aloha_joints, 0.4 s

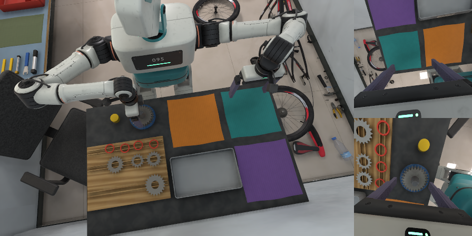R joints 115 41 -95 131 -68 87 -1, 299 -129 81, 1 0 -100, -100 -1 -1, 112. L joints 139 69 -102 112 -60 115 -133, 329 339 218, 0 0 -100, 0 -100 0, 128. Torso joints 301. Base. Camera 635 23 939, -32 2 -95, 15 99 -3
[2.432, 1.212, -1.773, 1.950, -1.041, 2.011, -2.313, 1.00, 2.012, 0.708, -1.651, 2.293, -1.187, 1.513, -0.021, 0.88, 0.301, 0.000, 0.000, 0.000]

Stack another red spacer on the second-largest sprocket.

[2.433, 1.212, -1.773, 1.950, -1.040, 2.012, -2.313, 1.00, 1.984, 0.809, -1.671, 2.128, -1.228, 1.592, -0.271, 0.56, 0.301, 0.000, 0.000, 0.000]
